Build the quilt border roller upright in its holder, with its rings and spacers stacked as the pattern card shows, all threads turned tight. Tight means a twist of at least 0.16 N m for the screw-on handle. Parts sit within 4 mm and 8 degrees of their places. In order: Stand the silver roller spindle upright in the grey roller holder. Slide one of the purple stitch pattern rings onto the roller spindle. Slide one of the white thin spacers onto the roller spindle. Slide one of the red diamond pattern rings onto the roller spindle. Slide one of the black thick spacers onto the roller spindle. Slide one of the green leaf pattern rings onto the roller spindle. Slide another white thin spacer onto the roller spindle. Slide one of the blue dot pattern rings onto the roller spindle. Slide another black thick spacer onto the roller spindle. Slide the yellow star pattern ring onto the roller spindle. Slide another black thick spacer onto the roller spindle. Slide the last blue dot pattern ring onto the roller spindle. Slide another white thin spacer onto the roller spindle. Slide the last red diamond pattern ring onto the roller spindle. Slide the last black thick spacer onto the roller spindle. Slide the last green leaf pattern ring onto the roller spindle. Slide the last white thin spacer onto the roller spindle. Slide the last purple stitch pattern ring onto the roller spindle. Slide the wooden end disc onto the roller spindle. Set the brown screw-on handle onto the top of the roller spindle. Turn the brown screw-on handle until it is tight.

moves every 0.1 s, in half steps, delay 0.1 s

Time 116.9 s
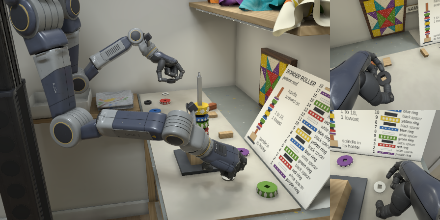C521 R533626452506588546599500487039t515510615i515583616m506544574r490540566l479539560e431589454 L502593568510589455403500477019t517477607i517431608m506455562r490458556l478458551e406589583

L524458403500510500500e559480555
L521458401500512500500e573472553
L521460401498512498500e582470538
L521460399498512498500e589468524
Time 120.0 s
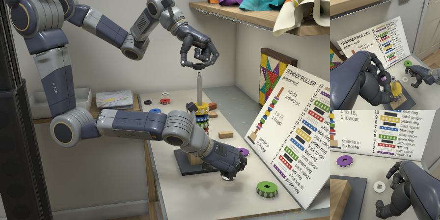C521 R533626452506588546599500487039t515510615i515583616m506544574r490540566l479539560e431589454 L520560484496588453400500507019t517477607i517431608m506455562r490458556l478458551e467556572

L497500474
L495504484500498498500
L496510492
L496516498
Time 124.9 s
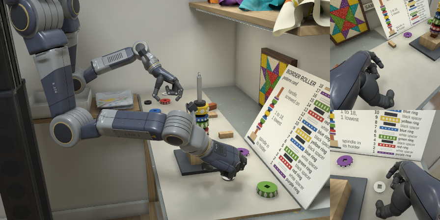C521 R533626452506588546599500487039t515510615i515583616m506544574r490540566l479539560e431589454 L494609559493588453401501516039t515490615i515416616m506456574r490460566l478461559e400590577

L460538594500504502500
L460536594500506500500e491498516
L460534594e490494535
L462534592500504502500
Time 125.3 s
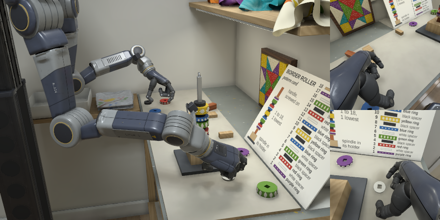C521 R533626452506588546599500487039t515510615i515583616m506544574r490540566l479539560e431589454 L486617579492588454402501519039t515490615i515416616m506456574r490460566l478461559e397589578

L464534588500504502500
L467528576502504500500
L475520559
L484512537500502500500
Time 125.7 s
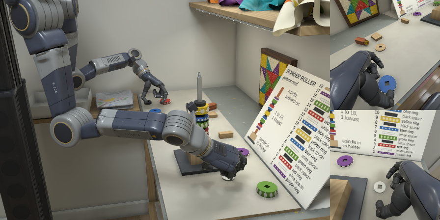C521 R533626452506588546599500487039t515510615i515583616m506544574r490540566l479539560e431589454 L479624596491588454402501521039t515490615i515416616m506456574r490460566l478461559e396588585

L493506514
hold
hold
hold
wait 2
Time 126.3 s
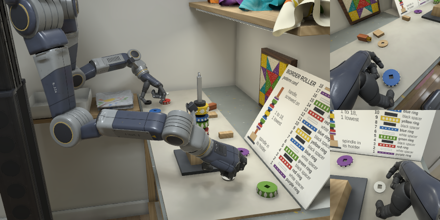C521 R533626452506588546599500487039t515510615i515583616m506544574r490540566l479539560e431589454 L479624598490588454402500522039t515490615i515416616m506456574r490460566l478461559e396587587

L498498496
hold
hold
hold
L504512490
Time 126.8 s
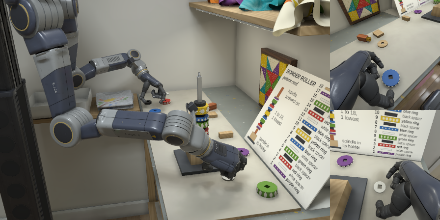C521 R533626452506588546599500487039t515510615i515583616m506544574r490540566l479539560e431589454 L478624597490588454402500522039t515490615i515416616m506456574r490460566l478461559e396587587

L509524480
L509532476
L507534480502500500500
L505530486
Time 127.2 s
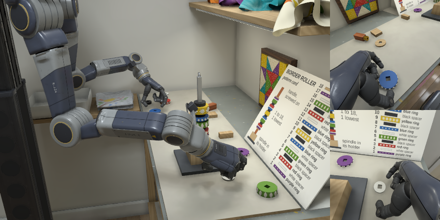C521 R533626452506588546599500487039t515510615i515583616m506544574r490540566l479539560e431589454 L480630594490588454402500522039t515490615i515416616m506456574r490460566l478461559e397588583

L502526494
L498514498
hold
L498506498t499501500
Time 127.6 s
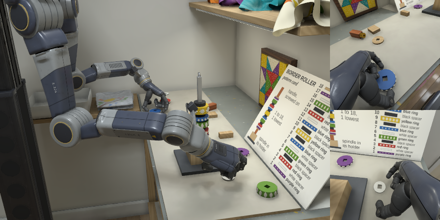C521 R533626452506588546599500487039t515510615i515583616m506544574r490540566l479539560e431589454 L481634592490588454402500522038t516489614i515416616m506456574r490460566l478461559e397588583

hold
Lt499498497i500504494
Lt500495493i501505493
Lt500494494i501505494
Lt500498499i499500500
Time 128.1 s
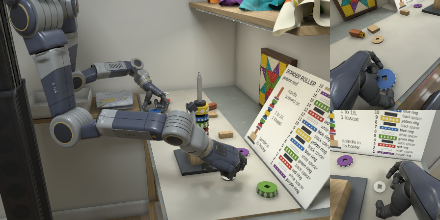C521 R533626452506588546599500487039t515510615i515583616m506544574r490540566l479539560e431589454 L481635592490588454402500522034t516487609i516420609m506456574r490460566l478461559e397588583

Lt499499503i500504501r500500499
Lt499497503i500507500m500500497r500500497l501499498
Lt500495501i501507499l501499497
Lt500494499i501506498m500500497r500500497
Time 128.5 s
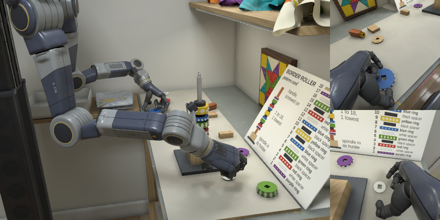C521 R533626452506588546599500487039t515510615i515583616m506544574r490540566l479539560e431589454 L481634592490588454402500522033t515487611i515421610m506456572r490460564l479461558e397588583

Lm500500497r500500497l501500498
Lm500500497r500500497l500500498
L500496498m500500497r500500497l500500498
L502478490500498500500
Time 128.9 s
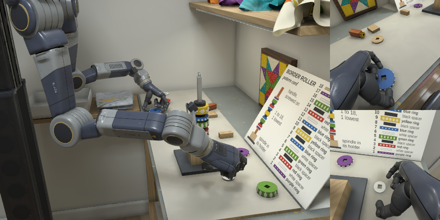C521 R533626452506588546599500487039t515510615i515583616m506544574r490540566l479539560e431589454 L481634592490588454402500522033t515486611i516421609m506456568r490460560l479461554e397588583

L507456476500496500500m500500497r500499497l500499498
L516440451500492500500
L523434429500488500500
L526434417500488500500t501494499m500499498r500499499l500499498
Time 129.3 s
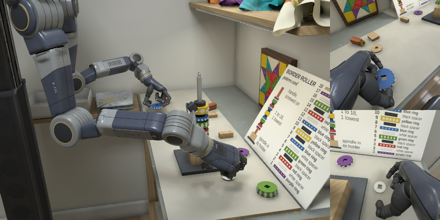C521 R533626452506588546599500487039t515510615i515583616m506544574r490540566l479539560e431589454 L485623582493588454401500516033t515486611i516421609m506456565r490459557l478460552e398590574

L526436413500488500500
L526438413500486500500
L528438413498486500500m500500499r499499499l500499500
L528440411498488500500
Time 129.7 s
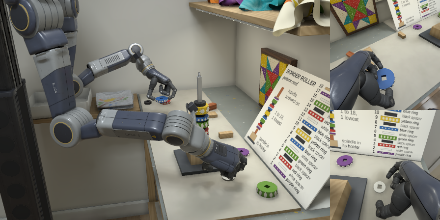C521 R533626452506588546599500487039t515510615i515583616m506544574r490540566l479539560e431589454 L491609563497588453400500506033t516486611i516421609m506455563r490458557l478459551e399590565

L528440413500488500500
L528442413500486500500
L528442413500486498500
L530442411498486498500
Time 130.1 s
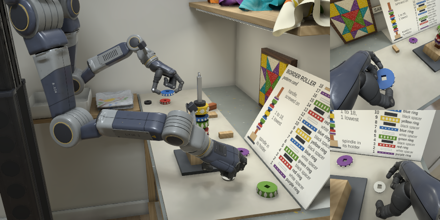C521 R533626452506588546599500487039t515510615i515583616m506544574r490540566l479539560e431589454 L498597544501589454400500497033t516486611i516421609m506455563r490458556l478458551e404589581

L530440409498486500500
L530440409498486500500
L530440409498486498500
L528440409498486498500e626452492
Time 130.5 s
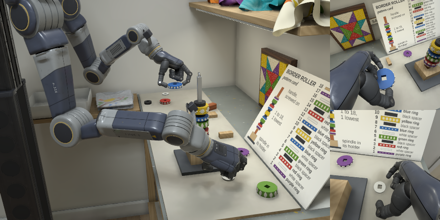C521 R533626452506588546599500487039t515510615i515583616m506544574r490540566l479539560e431589454 L505584525506589454401500487033t516486611i516421609m506455563r490458556l478458551e429582591

L528440409498486498500e623446472
L528440409498486500500e614444453
L526440409498488500500e601440435
L526440411500488498500e585438428
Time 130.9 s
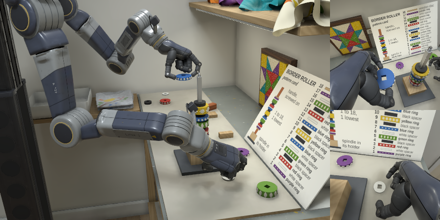C521 R533626452506588546599500487039t515510615i515583616m506544574r490540566l479539560e431589454 L512571504511588455403500477033t516486611i516421609m506455563r490458556l478458551e454569582

L526444417500488498500e569440425
L521454433498490500500e549450436
L512468453498492500500
L505482478
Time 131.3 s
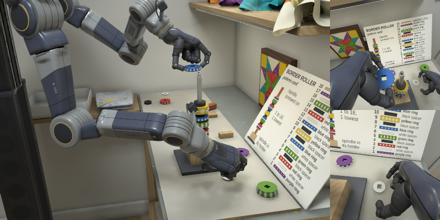C521 R533626451506588546599500487039t515510615i515583616m506544574r490540566l479539560e431589454 L517562490514588455405500470033t516486611i516421609m506455563r490458556l478458551e464560570

L500492494
hold
hold
hold
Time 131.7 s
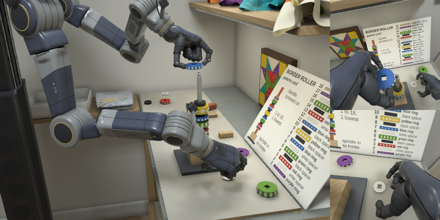C521 R533626451506588546599500487039t515510615i515583616m506544574r490540566l479539560e431589454 L517560488515588455405500469033t516486611i516421609m506455563r490458556l478458551e466557567

hold
L496500504
L496500506
hold
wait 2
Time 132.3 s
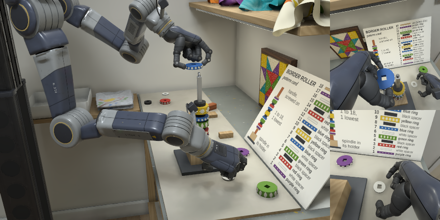C521 R533626451506588546599500487039t515510615i515583616m506544574r490540566l479539560e431589454 L517561489515588455405500469033t516486611i516421609m506455563r490458556l478458551e465558567

R506510508t501505493i501496493 L503498488
R513524517 L507496476500500502500
R515532519t500505494i500496494 L511496467500498504500
R515532515t500504497i500497498 L510498465
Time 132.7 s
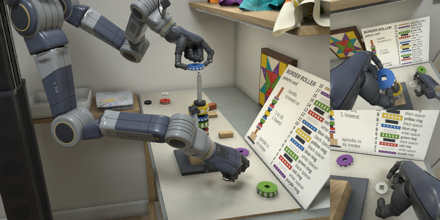C521 R535630454506588547599500487032t516514609i516579609m506544574r490540566l479539560e432589454 L519560485514588455405499469033t516486611i516421609m506455563r490458556l478458551e466557565

R509528512t500501500 L507502474
R502524508t500503500i500496498m500500498r500501498l500501498 L503506488500500500500
R498514502t500502499i500498499m499500500r500501500l501500500 L500512498
Rt500504498i500497499m500500499r500500499l500500499 L498518502
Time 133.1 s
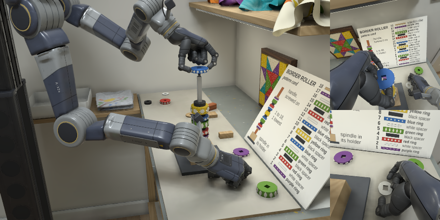C521 R537636455506588547599500487027t516518607i516575607m506544573r490541565l479539559e433588453 L520562480513589456405498468033t516486611i516421609m506455563r490458556l478458551e467555560

Rt500500499i500501501m500500501r500500501l500500501 L498518502
L498518500
Rr500500501 L498528500
R498500502 L498540502e490514510
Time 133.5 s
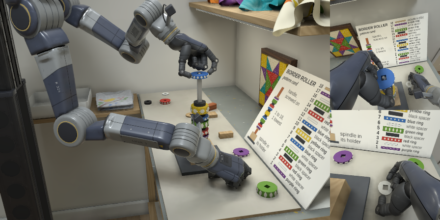C521 R538636455506588547599500487026t517518606i517574607m506544574r490540566l478539559e433588453 L520567480513589456405498468033t516486611i516421609m506455563r490458556l478458551e466557560

Rt499499501i499502501 L498552504e487520513
Ri499502501 L498562502e482526511
Ri499503501 L498556502
L498542502
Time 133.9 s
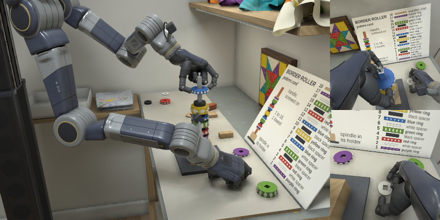C521 R538636455506588546599500487027t516518607i516575607m506544574r490540566l478539559e433588453 L521580480513589456405498468033t516486611i516421609m506455563r490458556l478458551e462562563

Rt499499500 L498528502
L498518502
hold
Rt499499500
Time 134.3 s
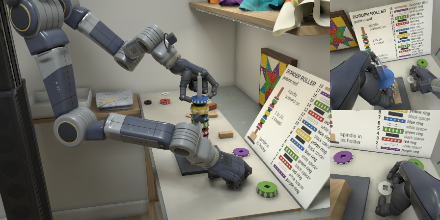C521 R538636455506588546599500487027t516518606i516576607m506544574r490540566l478539559e433588453 L521584480513589456405498468033t516486611i516421609m506455563r490458556l478458551e460564564

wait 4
L498498500t501494499i500505500r500499499
hold
hold
hold
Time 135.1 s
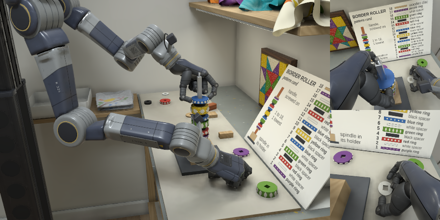C521 R538636455506588546599500487027t516518606i516576607m506544574r490540566l478539559e433588453 L521584480513589456405498468033t516486610i515421610m506455563r490457556l478458551e460564563

Rt500504500i500495500 Lt500497500i500503500
Lt499500500i500501500
Rt501504500i501495500 L498496502t500502502i500499502
Rt500503500i500495500 Lt500502504i500497505
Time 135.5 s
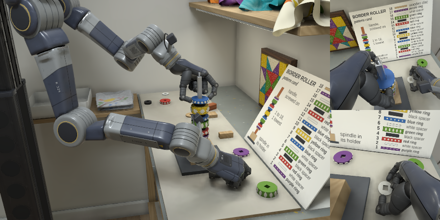C521 R538636455506588546599500487022t517521606i517572607m506544574r490540566l478539559e433588453 L521584480513589456405498468035t516488611i515420611m506455563r490457556l478458551e461564563

Ri500495500 Lt500502505
Rt500501500i501495500
Rt499499500i500499500 Lt500501501i500499501m500501505r500502504l501502503
Rt499502500i500498499m500500498r500500498l501500498 Li500499501m500501506r500501504l500501503
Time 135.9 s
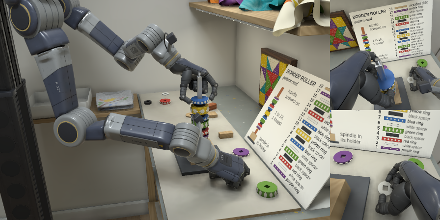C521 R538636455506588546599500487020t517521606i517568608m506544574r490540566l478539559e433588453 L521584480513589456405498468038t516490616i515417616m506455564r490458557l478458552e461564563

Rt499502499m500500497r500500497 Lt499501500m500500506r500502507l500501504
Rt500504499i501496499m500500497r500500497l501500497 Lt499501500m500500506
Ri501495499m500500497r500500497 L494496510m500500505r500500503l501502504
Rt500504499m500500497r500500497l500500498 L489492525r500500502
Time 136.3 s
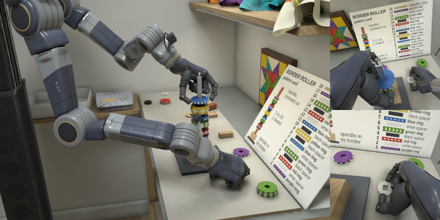C521 R538636455506588546599500487019t518522607i517569608m506544570r490540562l479539556e433588453 L520583481513589456405498468039t515491616i515416616m506456572r490459563l478460556e460564564

Ri500494498m500500497r500500497l500500498 L484490547m500500502r500500502l501501503
L479492569r500500502e478522551
R496488504t499505498i501493498m500500497r500501497l500501498 L476500583e467528562
R494466504 L476516593r500500501l500500501e449538564
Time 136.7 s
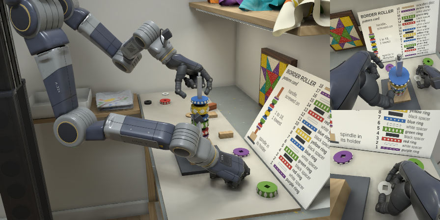C521 R537635456506588546599500487019t518523607i517569608m506544567r490540559l479540554e433588453 L517582494513589456405498468039t515491616i515416616m506456574r490459566l479461559e455569574

R490438508t499503498i501495498m500500497l500501498 L477528599500498500500e433544563
R483416513t499501499i500496499m500501499r499501499 L477530601e421544558
R477402517i501496498m500500501r499501500l500501500 L477530599e412540548
R475398517500498500500t500502499i501495498r500501501l500500501 L479530599e406538536
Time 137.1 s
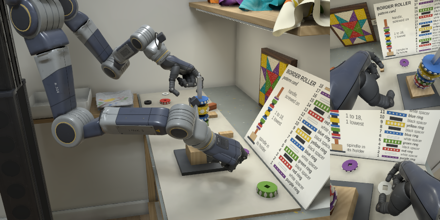C521 R535621457506588546599500487019t517523607i517569608m506544565r490541558l478541552e431589454 L513588513514588455406498467039t515491616i515416616m506456574r490459566l478461560e443577584

R475398519t500503499 L479532599502498500500e401536521
R475398521i501494498m500500499r500501499l500500499 L479532599e398532505
R475398523t500504498m500501498e517494485 L479530599e399528489
R473400525502496500500t500505498i501493498r500501498 L479530599500498500500e404526468
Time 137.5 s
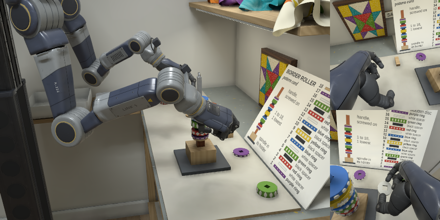C521 R529597462506588546599500487019t517523607i517569608m506544565r490543558l478541552e432588453 L508596537514589456406498466039t515491616i515416616m506456574r490459566l478461560e415586588

R471400525m500501498l500501499 L479530601e414522448
R471400529i501493497 L479530601e429516429
R474404533500498502500 L479530599502498500500e452510414
R474408535 L477530599e474506419
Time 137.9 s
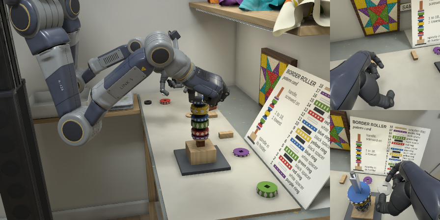C521 R523576469506588547599500489019t517523607i517569608m506545563r490543557l478542551e440586450 L504602559515588456406499465039t515491616i515416616m506456574r490459566l478461560e400590572

R476422533500498500500 L477530601502498500500
R481440527 L477532601
R487462519 L475532599500500500500
R492482510 L475530599
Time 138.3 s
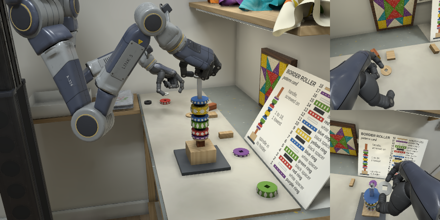C521 R519562474506588546599499489019t517523607i517569608m506545563r490543557l478542551e448582448 L499609580516588456407499464039t515491616i515416616m506456574r490459566l478461560e399590565

Rt500503499i501495498 L477528599502498498500
Rt500501499i501496499m500499501r500499501l501499501 L477528599e492498550
R498500498500498500500m500499503r500499502l501499502 L475530599500498500500e493496556
Ri500496498r500499502l501499502 L473530599e496494554
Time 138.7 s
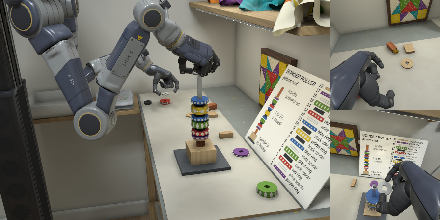C521 R519562475505588547599500490019t517523607i518569609m506544564r490542558l478541552e448582448 L494616602517588457407500463039t515491616i515416616m506456574r490459566l478461560e398590574

Rm500500503r500499502 L474528593e496492554
L474528593e495488556
L476524583502498498500e494488550
L483516561
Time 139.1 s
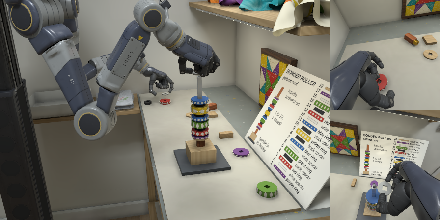C521 R519562475505588546600500490019t517523607i517569608m506544567r490541559l479541553e448582448 L489622622517588456407500463039t515491616i515416616m506456574r490459566l478461560e397588586

L488510539500498500500
hold
hold
L498498498
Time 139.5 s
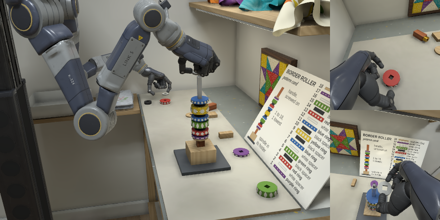C521 R519562475505588546600500490019t517523607i517569608m506544567r490541559l479541554e449582448 L488623627518588456407500462039t515491616i515416616m506456574r490459566l478461560e397587589

hold
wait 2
L500500496
hold
hold
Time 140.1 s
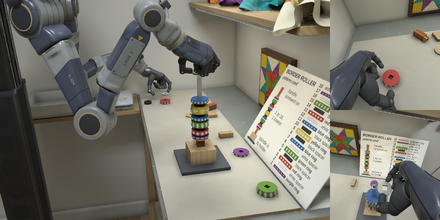C521 R519562475505588546600500490019t517523607i517569608m506544567r490541559l479541554e449582448 L488623627518588457407500462039t515491616i515416616m506456574r490459566l478461560e397587589

hold
R500496510 L506512494
R501494520 L516524489
R503496528500498500500 L519532487
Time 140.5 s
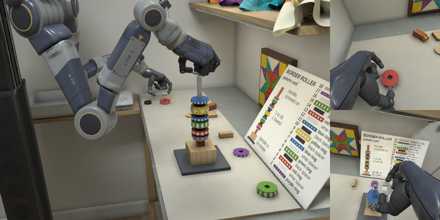C521 R519562476505588546600500490019t517523607i517569608m506544567r490541559l479541554e449582448 L489625626518588456407500462039t515491616i515416616m506456574r490459566l478461560e397587589

R503498528 L518532489
R501502520500498500500 L512530491
R501506512 L504524496
R498514504 L500514498
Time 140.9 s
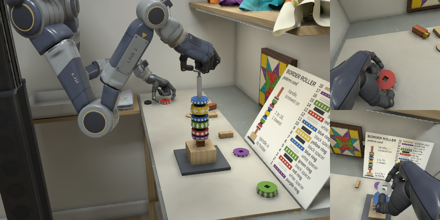C521 R520562481504589546600500491019t517523607i517569608m506544567r490541559l479541554e450582449 L492632624517588456407500462039t515491616i515416616m506456574r490459566l478461560e399587589

R498518500
R498518498
R498520498
R498534498
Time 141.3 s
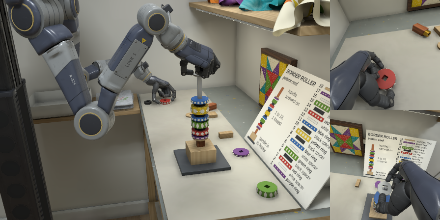C521 R520566482504588546600500492019t517523607i517569608m506544567r490541559l479541554e446584451 L492633624518588457407500462040t515491616i515416616m506456574r490459566l478461560e399587589

R498552498
R498562498
R498560498 Lt499500500
R498546498
